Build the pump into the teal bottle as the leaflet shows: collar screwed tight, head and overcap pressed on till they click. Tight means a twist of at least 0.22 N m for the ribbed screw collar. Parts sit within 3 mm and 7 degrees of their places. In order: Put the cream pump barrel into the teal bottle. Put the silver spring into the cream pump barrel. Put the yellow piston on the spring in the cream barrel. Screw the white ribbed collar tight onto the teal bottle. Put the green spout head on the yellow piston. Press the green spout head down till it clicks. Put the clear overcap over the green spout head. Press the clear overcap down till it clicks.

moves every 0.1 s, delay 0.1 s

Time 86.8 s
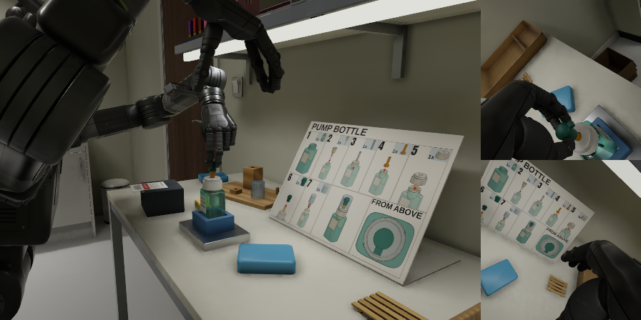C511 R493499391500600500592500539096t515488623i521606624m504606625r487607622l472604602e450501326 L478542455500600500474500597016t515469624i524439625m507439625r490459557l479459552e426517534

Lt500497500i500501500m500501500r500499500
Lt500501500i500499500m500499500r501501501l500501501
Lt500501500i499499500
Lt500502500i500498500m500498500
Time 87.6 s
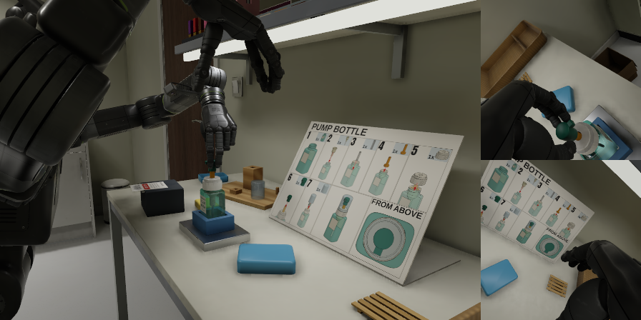C511 R493499391500600500592500539096t515488623i521606624m504606625r487607622l472604602e450501326 L478542455500600500474500597025t515474624i524434626m507434625r491459557l478460552e426517534

Lr499499505l500501503
L499497500r499500504
L499489500r500501503l501502503
L499482500t500497500i500503500m500503500r500501504l501501504
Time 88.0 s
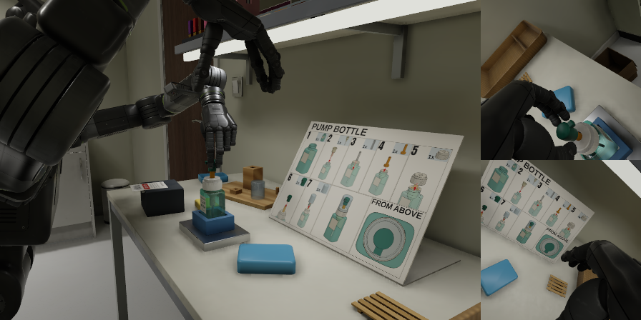C511 R493499391500600500592500539096t515488623i521606624m504606625r487607622l472604602e450501326 L479541455500600500474500597028t515475624i524431626m507432625r490459562l478461555e426517534

L499486500t500495500i500506500m500505500
Lm500505500l500499502
Lt500496500i500506500m500505500
L498500501t500496500i500506500m500505500
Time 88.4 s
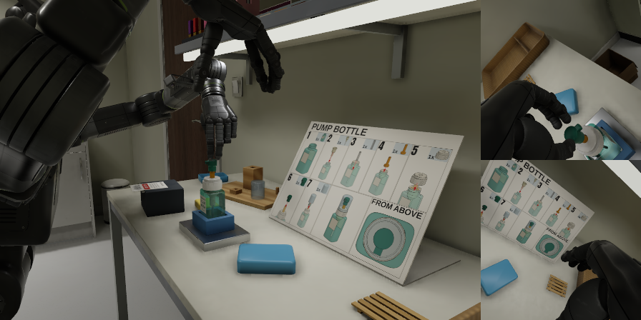C511 R493499391500600500592500539096t515488623i521606624m504606625r487607622l472604602e450501326 L479537455500600500474500597018t515470624i524437626m507437625r490460566l479461559e426514533

L498500501500500499500i500506500m500505500
Lt500496500i500506500m500506500
Lt500496500i500506500m500506500
Lt500496500i500506500m500506500
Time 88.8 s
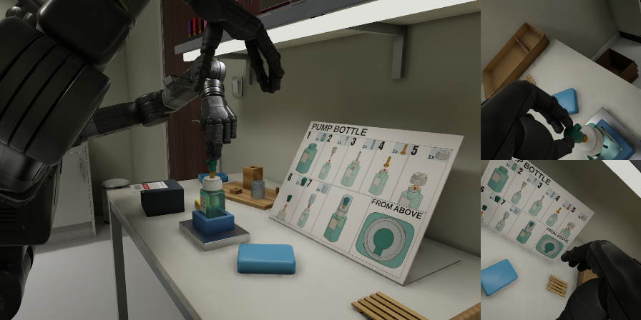C511 R493499391500600500592500539096t515488623i521606624m504606625r487607622l472604602e450501326 L479537455500600500474500597007t515466624i524444626m507443626r490460566l478461559e426514533

Lt500496500m500505499
Lt500496500m500503500
L499501501t500496500
L499504501t500496500
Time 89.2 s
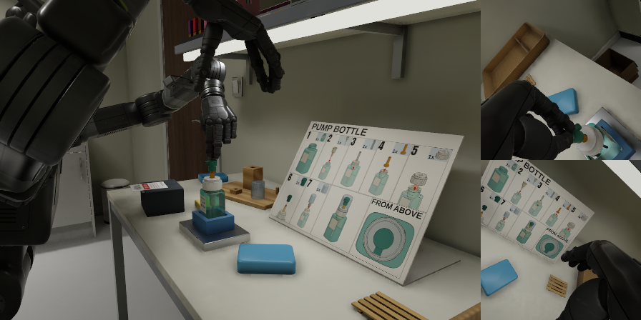C511 R493499391500600500592500539096t515488623i521606624m504606625r487607622l472604602e450501326 L479538455500600500474500597000t515461624i524449626m507449625r490460566l478461559e426515533

L498507501t500497499i499502499m499502499
L498508501t500493497i499504498m499503498r500499498l501500499
L499510501t501489496i498506498m499505498r500500497l501500497
L500510501t501488496i498506498m500505498r500500497
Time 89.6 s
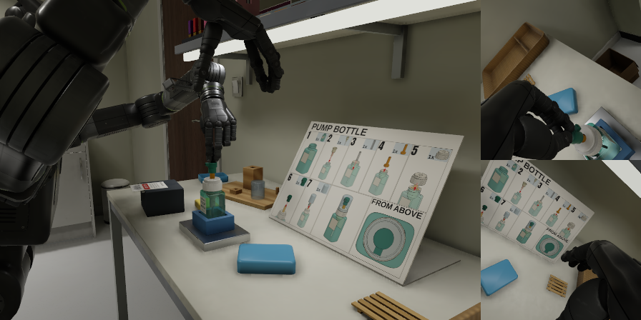C511 R492499391500600500592500539096t515488623i521606624m504606625r487607622l472604602e450501326 L478539455501600499474501597000t515459624i524450625m506450625r490460565l479461559e426516534

L499511501r500500497l501500497
L499513501r500500497
L500514501r500500497l500500498
L500514502r500500497l500500498
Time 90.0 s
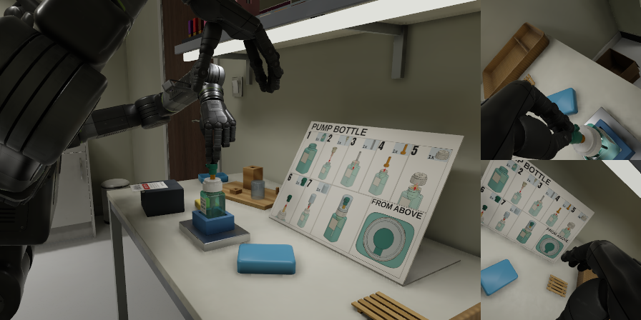C511 R492499391500600500592500539096t515488623i521606624m504606625r487607622l472604602e450501326 L478540455501600499474501597000t515459624i523450626m506451625r490460561l479461555e426516534

hold
Lr500499498l500499498
hold
hold
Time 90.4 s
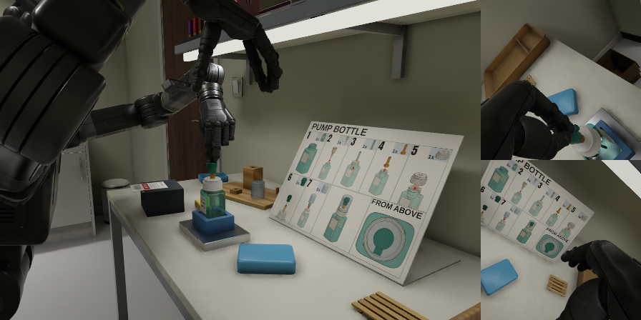C511 R492499391500600500592500539096t515488623i521606624m504606625r487607622l472604602e450502326 L478539455501600499474502596000t514459624i523451625m506451625r490459558l479460552e426516534

L501505501r500499498l500499499
L501493503t502490496i499504498m499503498r500499499
L501485513501499501500t501499499i501495501m500495500r500500501l500500501
L499480526500497500500t500516501i502480502m501479502r500501506l500501503
